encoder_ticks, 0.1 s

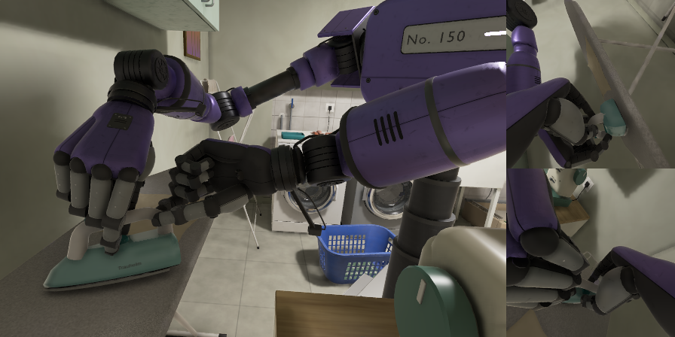R joints 58 38 -45 89 64 -68 -23, 897 -301 856, 17 -8 -98, 59 81 3, 16, tips 25 53 217, 27 115 218, 12 77 118, -17 72 105, -38 71 96. L joints 93 2 -118 91 -16 -38 40, 816 -280 876, 92 -23 -33, 24 97 -1, 5, tips 20 -60 216, 29 -103 219, 11 -79 110, -18 -75 98, -39 -73 89. Torso joints 415. Camera 1043 200 1132, -67 -68 -29, -72 69 4
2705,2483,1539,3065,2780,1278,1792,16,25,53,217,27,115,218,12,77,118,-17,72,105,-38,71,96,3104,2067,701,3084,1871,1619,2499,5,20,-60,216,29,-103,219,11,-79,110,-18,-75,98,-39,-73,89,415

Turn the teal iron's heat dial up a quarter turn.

2716,2477,1545,3021,2866,1265,1656,16,25,54,217,27,115,218,12,76,118,-17,71,105,-38,71,96,3104,2066,699,3082,1872,1624,2497,0,20,-86,208,33,-76,208,11,-78,110,-18,-76,97,-38,-72,89,415
